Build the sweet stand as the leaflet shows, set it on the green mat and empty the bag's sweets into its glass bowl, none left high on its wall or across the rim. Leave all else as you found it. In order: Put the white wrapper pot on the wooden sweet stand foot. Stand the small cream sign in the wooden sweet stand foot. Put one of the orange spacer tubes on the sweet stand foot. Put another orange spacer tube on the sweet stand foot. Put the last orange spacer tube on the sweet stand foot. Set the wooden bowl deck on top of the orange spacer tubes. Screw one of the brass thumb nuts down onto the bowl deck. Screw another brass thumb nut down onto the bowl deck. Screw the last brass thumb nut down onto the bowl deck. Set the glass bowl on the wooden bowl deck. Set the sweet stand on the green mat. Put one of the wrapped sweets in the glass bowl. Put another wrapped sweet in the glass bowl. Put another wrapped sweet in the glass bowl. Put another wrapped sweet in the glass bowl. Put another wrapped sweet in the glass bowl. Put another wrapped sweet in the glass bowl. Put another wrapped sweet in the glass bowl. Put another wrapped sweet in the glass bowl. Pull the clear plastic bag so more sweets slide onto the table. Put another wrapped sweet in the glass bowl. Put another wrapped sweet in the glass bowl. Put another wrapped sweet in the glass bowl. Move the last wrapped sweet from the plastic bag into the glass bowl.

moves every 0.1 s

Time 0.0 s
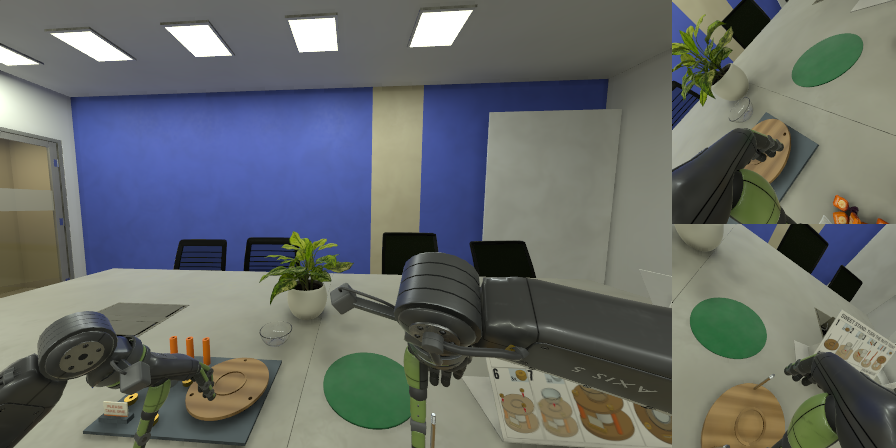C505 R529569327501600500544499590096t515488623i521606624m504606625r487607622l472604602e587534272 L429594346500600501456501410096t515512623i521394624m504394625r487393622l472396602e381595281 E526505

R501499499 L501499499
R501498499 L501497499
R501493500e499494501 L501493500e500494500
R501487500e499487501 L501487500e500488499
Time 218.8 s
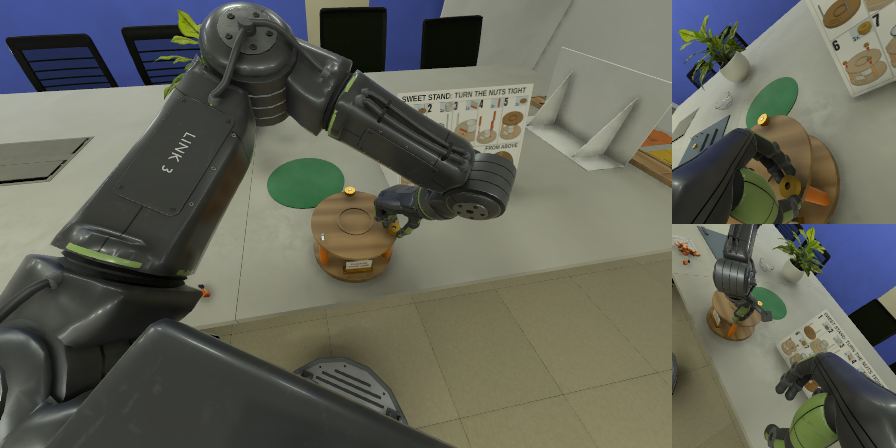C550 R607543300501600498436502577036t515521625i523572625m506573625r490540566l478539560e628532221 L529596331496600501553503416019t516473624i524438625m506439625r489457556l478458551e476524325 E520550

Lt501486497i498506498m500508497
L499499500
hold
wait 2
L499499500499521498500
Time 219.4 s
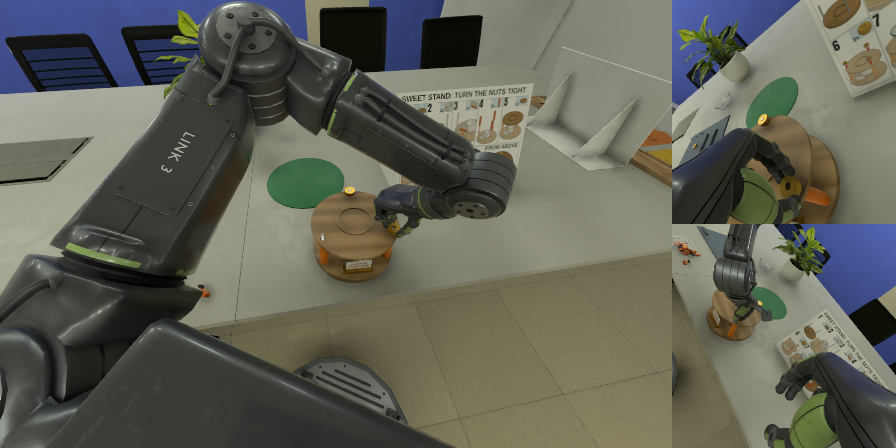C550 R607543300501600498436502577036t515521625i523572625m506573625r490540566l478539560e627532221 L529596331496600501553503416019t516473624i523438625m506439625r489457556l478458551e475523325 E520550

L498499501498542496500
L498499502498551497500e456496510
L499499502500551498500
L500499501500551499500t499484495i500505498m500506497
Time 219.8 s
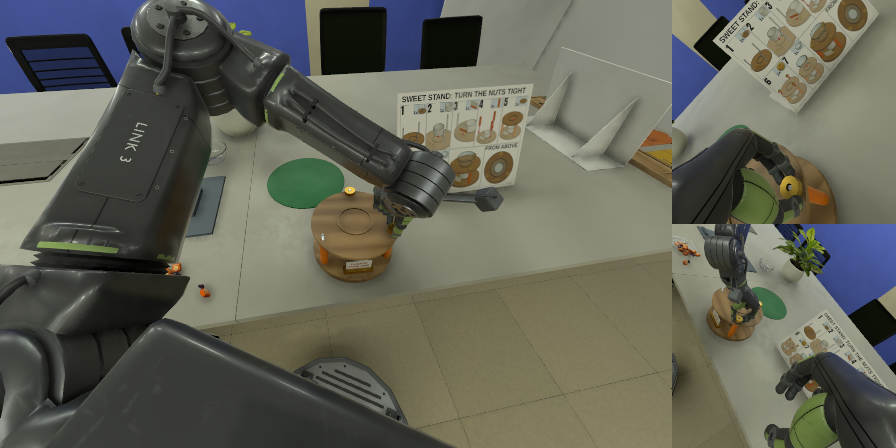C550 R607543300501600498436502577036t515521625i523572625m506573625r490540566l478539560e628532221 L529596331499600500479500402019t517474625i523439625m506440625r489457556l478458551e458522329 E520550

L500499501500551499500e452508506
L500499501500550499500
L500498502500549499500t499485496i499504499e460510501
L500498502500544499500e471504498
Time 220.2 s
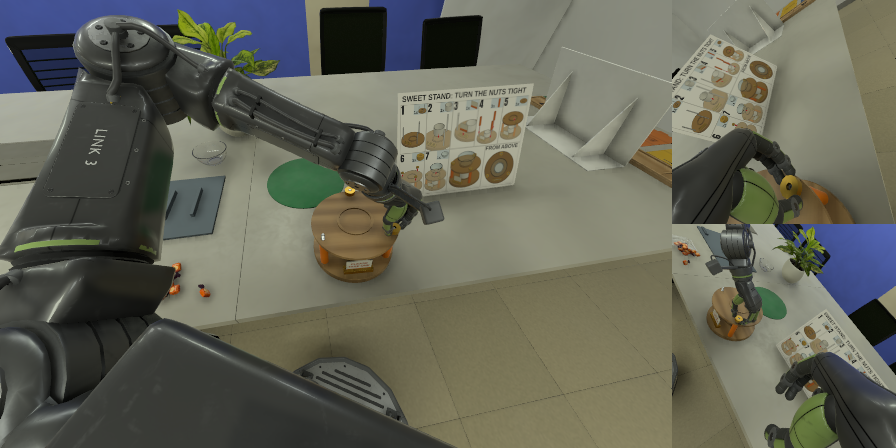C550 R608543300501600498436502577036t515521625i523572625m506573625r490540566l478539560e628532221 L530596331498600500419499442019t517474624i524438625m507440625r489457556l478458551e440526330 E520550

L500498502500538498500
L500498502500535498500
L501498502499535499500
L501498502499535499500e495533509
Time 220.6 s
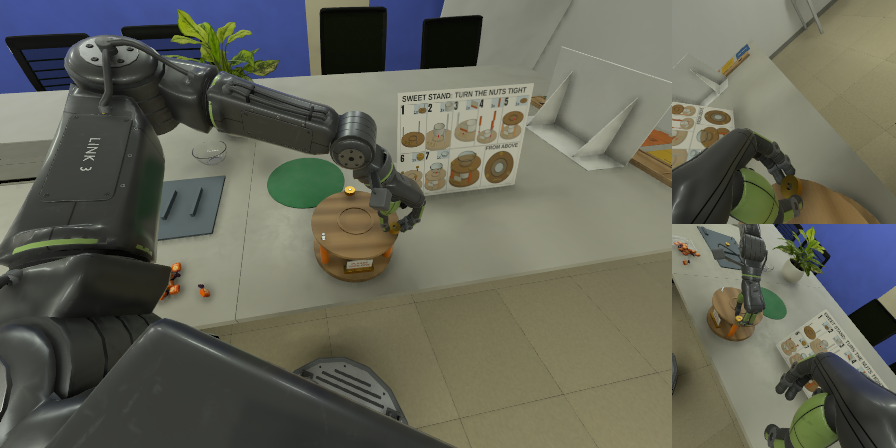C550 R608543300501600498436502577036t515521625i523572625m506573625r490540566l478539560e628532221 L530596331499600500400499491020t517474624i523438625m507440625r489457556l478458551e434530331 E520550

L501498501499535499500t497486496m499506498e498546511
L500498500499539499500e506554510
L500498499499544499500
L500498499499548499500
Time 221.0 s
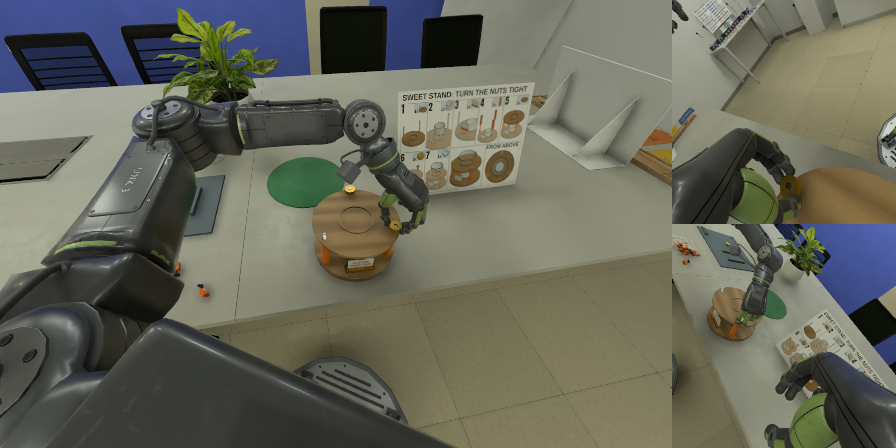C550 R608543300501600498436502577036t515521625i523572625m506573625r490540566l478539560e628532221 L530595331499600501413499549019t516473624i523438625m506439625r489457556l478458551e436549335 E520550

L500498498499550499500
L500498498499551499500
L500498497499552500500e550503499
L500498497499552500500e551495496
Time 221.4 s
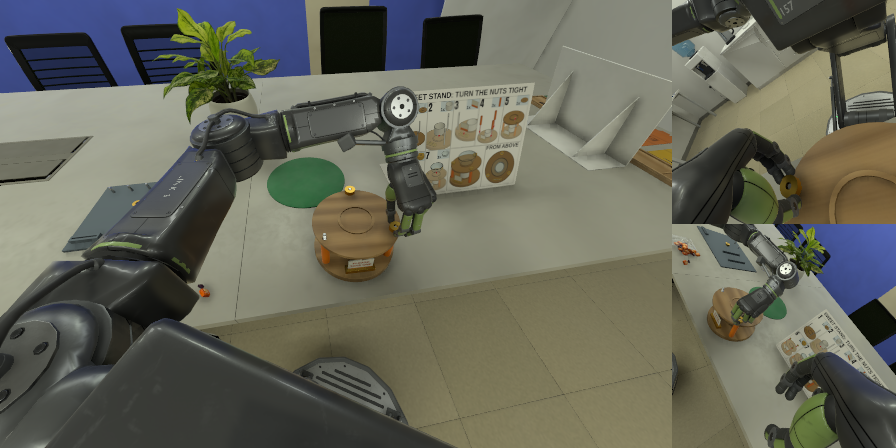C550 R608543300501600498436502577036t515521625i523572625m506573625r490540566l478539560e628532221 L530596330500600500470500595019t516473624i523438625m506439625r489457556l478458551e454555336 E520550

L500498497499552500500
Re500500501 L499499496500552500500e548487490
L499499496500551500500e541477487
L499498496500535500500e528479490
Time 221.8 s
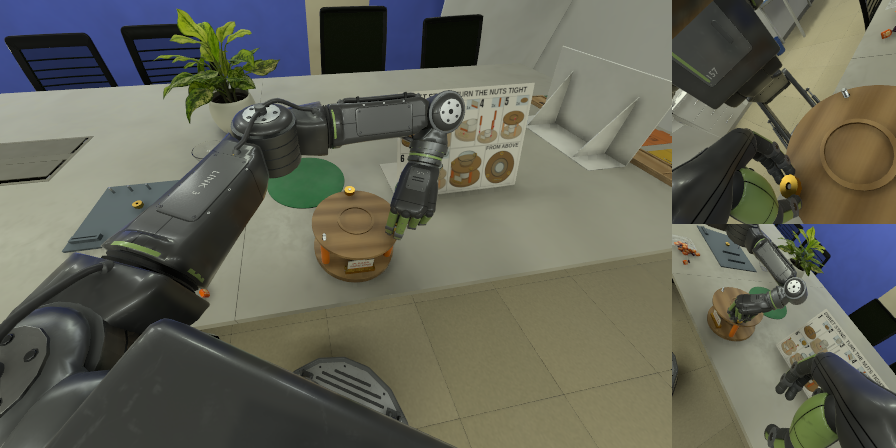C550 R607543300501600498436502577036t515521625i523572625m506573625r490540566l478539560e627532220 L530596330500600501541499591019t516473624i523438625m506440625r489457556l478458551e472549332 E520550

L500498496499514501500
L499498497499503501500
hold
Lt497488498m500505498
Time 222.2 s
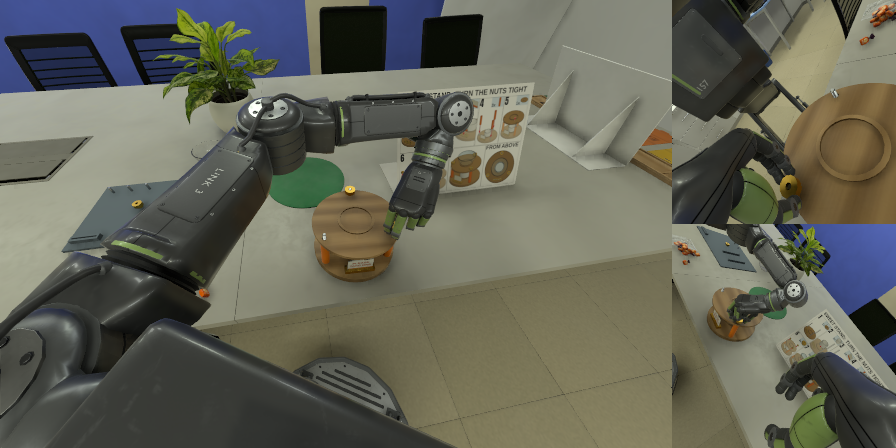C550 R607543300501600498436502577036t515521625i523572625m506573625r490540566l478539560e627532220 L530596330500600500546500589019t516473624i523438625m506440625r489457556l478458551e475547331 E520550

L500499497t499495499i500502499m500502499
L500499497500499500500t500501500i500499500m500499500
L500499497500498500500t501503500i500497500m500497500
L500499498500496500500t500504500i500495500m500495500
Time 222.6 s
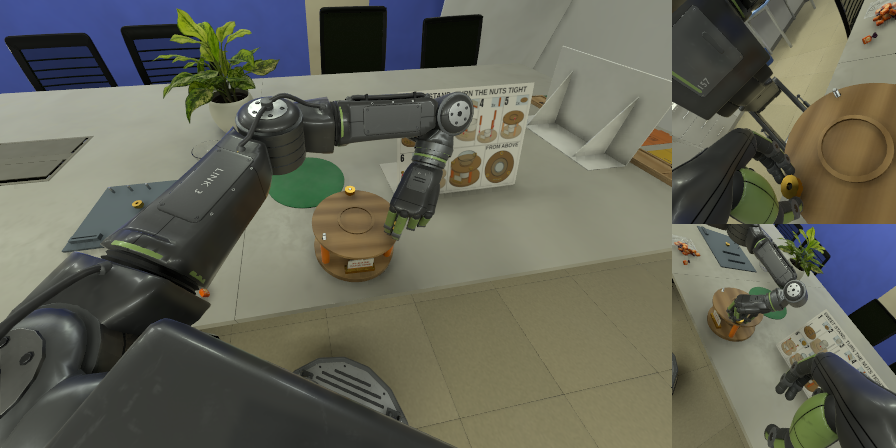C550 R607543300501600498436502577036t515521625i523572625m506573625r490540566l478539560e627532221 L530596330500600501545500590024t516476624i523436625m506438625r489457556l478458551e475547331 E520550

L499499499499482501500t499507500i500490500m500489500r500500503l501502502
L499499501500463501500i500492500r500501504l500501503
L499498504500452500500t499501500r500502507l501502506e462499510
L499498504500449500500l500501503e457497509
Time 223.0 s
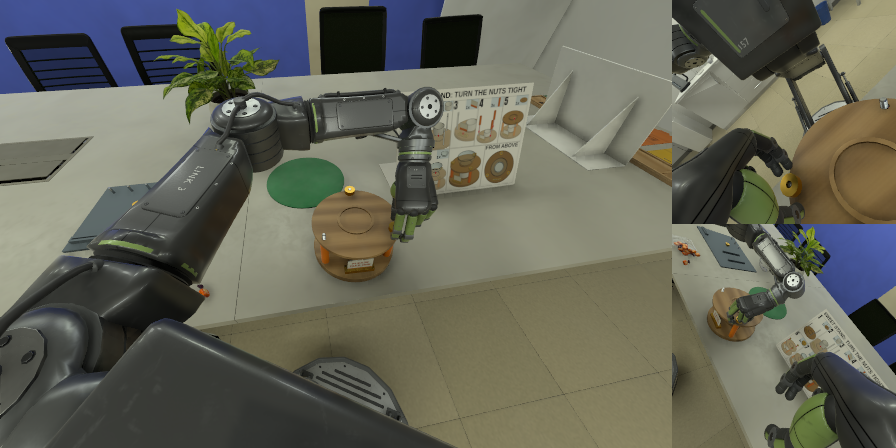C550 R607543300501600498436502577036t515521625i523572625m506573625r490540566l478539560e627532221 L530596331500600500491500600038t515481624i523428625m506428625r490459561l478460555e465548334 E520550

L499498502500448500500r500499503l501502503e452495506
L499499500500449500500r500500502l501501503
L499498499500449500500r500500502e454488499
L499498499500449500500
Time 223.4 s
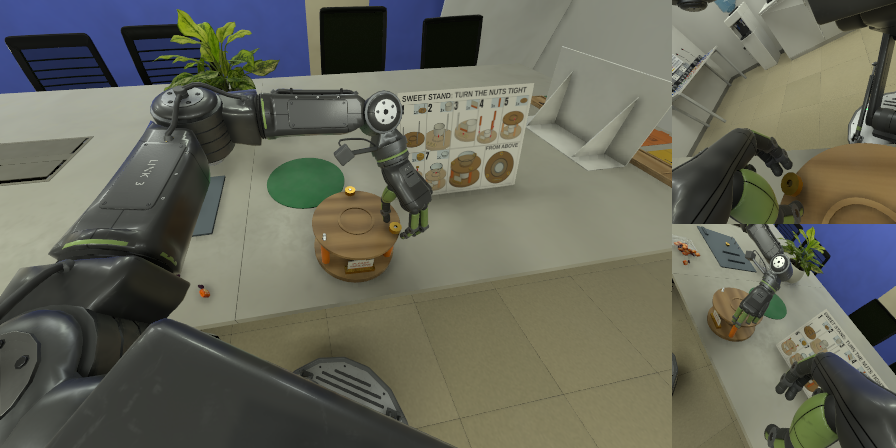C550 R607543300501600498436502577036t515521625i523572625m506573625r490540566l478539560e628532220 L531596331499600500425499566037t515479624i523427625m506427625r490459565l479461559e445545335 E520550

L498498500500451500500r500500501l500500501
L498499499500454500500r500501501e477467490
L499499499500459499500e489456487
L499499499500465499500
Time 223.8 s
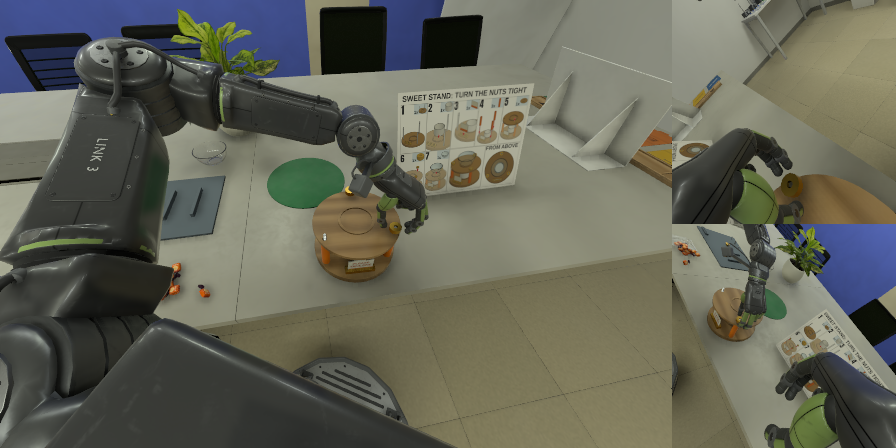C550 R608543300501600498436502577036t515521625i523572625m506573625r490540566l478539560e628532221 L531596331500600500400500508037t515479624i523427625m506427625r490460566l478461559e435531331 E520550

L499499499500469500500
L498499499500471501500
L498499499500472501500e514470487
L499499499500472500500e509491496
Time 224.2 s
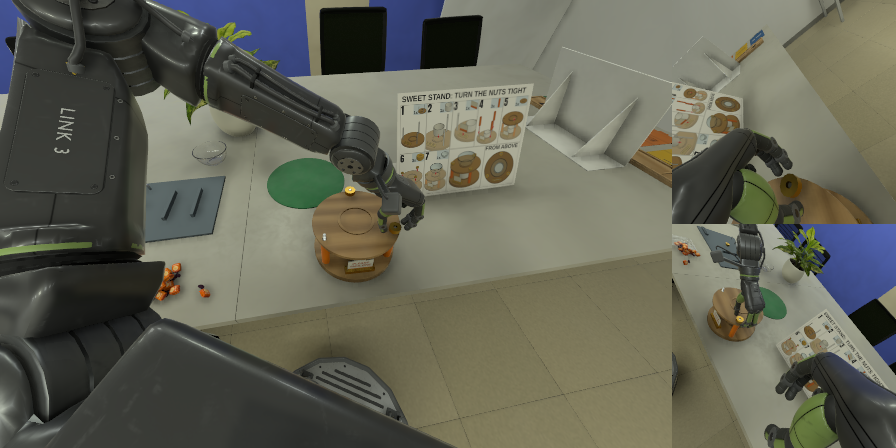C550 R608544300501600498436502577036t515521625i523572625m506573625r490540566l478539560e628532221 L530596331499600500406499466037t515479624i523427625m506427625r490460566l478461559e439515325 E520550

L499499499500472500500e505507504
L499499500501468500500e508515509
L499499500501459500500
L500499499500452500500
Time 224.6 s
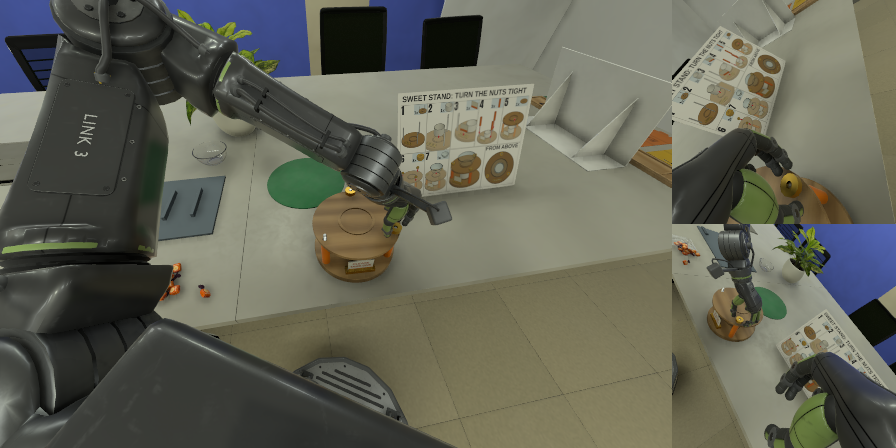C550 R608544300501600498436502577036t515521625i523572625m506573625r490540566l478539560e628532221 L530596331500600500436500423037t515479624i523427625m506427625r490460566l478461559e444519327 E520550

L501499499500449501500
L500499499501449501500e550491491
L499499499501448501500
L498500499500448501500e547499488
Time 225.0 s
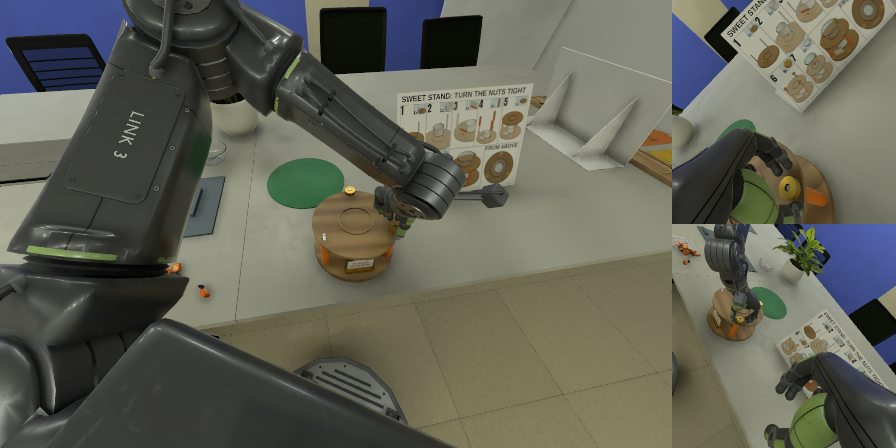C550 R607544300501600498436502577036t515521625i523572625m506573625r490540566l478539560e627532221 L530596331500600500507500400037t515479624i523427625m506427625r490460566l478461559e463516325 E520550

L498500499499448501500
L499499499500457501500
L499499498500476501500
hold
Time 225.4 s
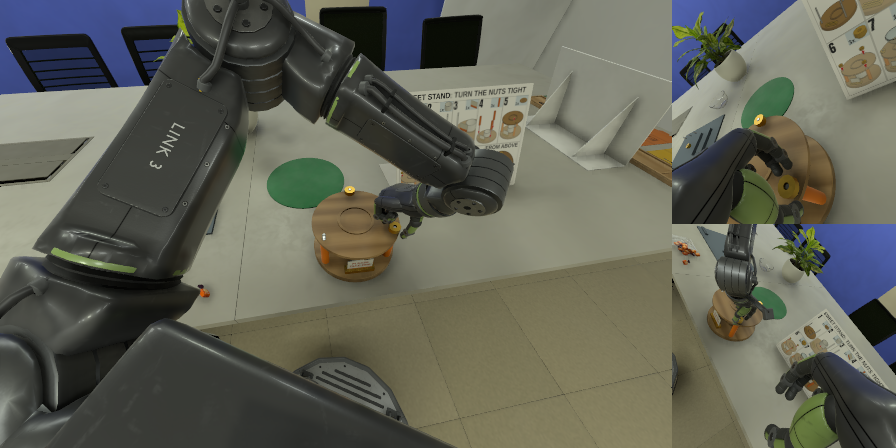C550 R607543300501600498436502577036t515521625i523572625m506573625r490540566l478539560e627532221 L530596331500600500553500415037t515479624i523427625m506427625r490460566l478461559e475518322 E520550

hold
hold
L500499499500501500500t500495500i500504500m501505500
L500499499500502500500
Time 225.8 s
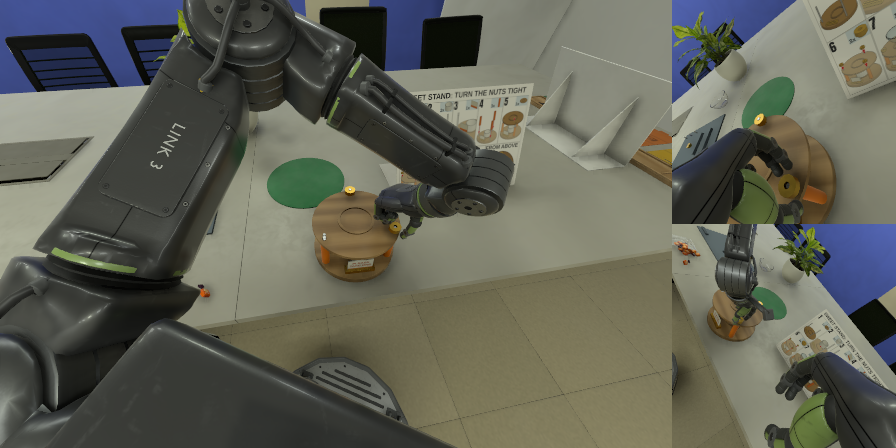C550 R607543300501600498436502577036t515521625i523572625m506573625r490540566l478539560e627532221 L530596331500600500553500415033t515477624i523429625m506430625r490460566l478461559e476518321 E520550

L499499499500502500500t500495500i500504500m500505500
L499499499500502500500t500496500i500504500m500505500
Lt500496500i500504500m500505500
L499499499500505500500t500496500i500504500m500505500
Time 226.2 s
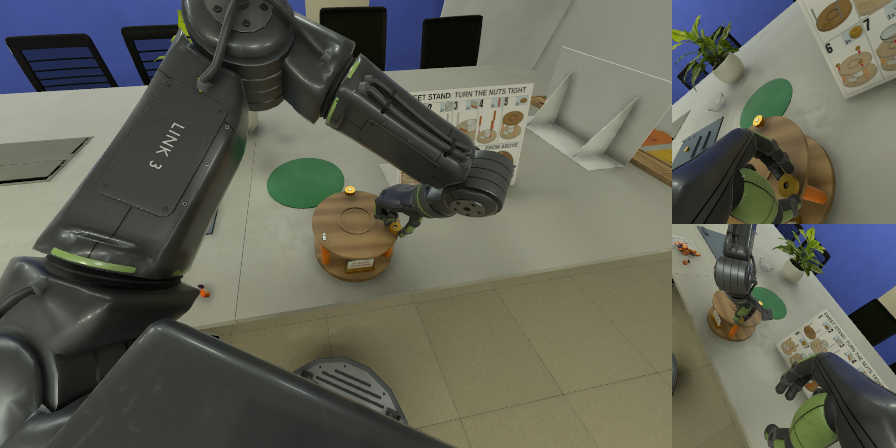C550 R607543300501600498436502577036t515521625i523572625m506573625r490540566l478539560e627532221 L530596331499600500550500413023t515472625i523434625m507434626r490460566l478461559e476518321 E520550

L498499499500522500500t500496500i500504500m500500499e486494502
L498499500500540499500t499501499i500504500m500499499
L498499500499549499500t499496499i500501500m500503499
L498499500499551499500t499490497i500502499m500506499r500499498l500499499e456499510
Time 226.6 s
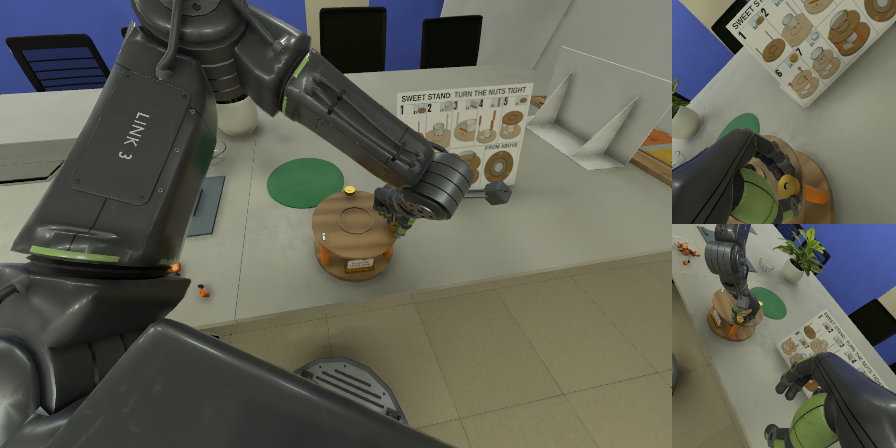C550 R607543300501600498436502577036t515521625i523572625m506573625r490540566l478539560e627532221 L530596331499600499494499400022t516472624i524436626m506435625r490460566l478461559e465516324 E520550

L498499500500551499500t501484496i499504498m499508498r500500497l501500497
L499499500500551499500i499505498l501499497
L499499500500550499500t500485496r500500497e455512507
L499499501500548498500m500507498r500500497l501499498e461509503
